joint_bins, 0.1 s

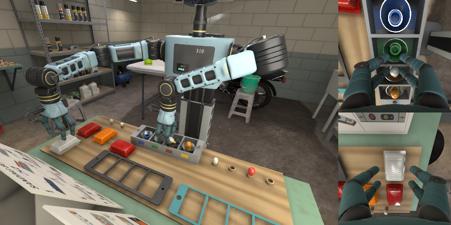R joints 83 45 -89 59 -92 84 -77, 585 -367 84, 0 0 -100, 1 -100 0, 63, tips 19 -40 131, 19 40 131, -19 40 131, -19 -40 131. L joints 102 15 -116 106 -84 63 -90, 384 2 62, 0 -3 -100, -100 -5 0, 19, tips 19 18 131, 19 -17 131, -19 -19 132, -19 19 131. Torso joints 726. Base. Camera 878 236 464, -81 -37 -47, -43 90 4

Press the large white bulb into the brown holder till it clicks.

128 128 128 128 128 128 128 145 128 128 128 128 128 128 128 128 128 128 128 128 128 128 128 128 128 128 128 42 128 128 128 128 128 128 128 128 128 128 128 128 128 128 128 128
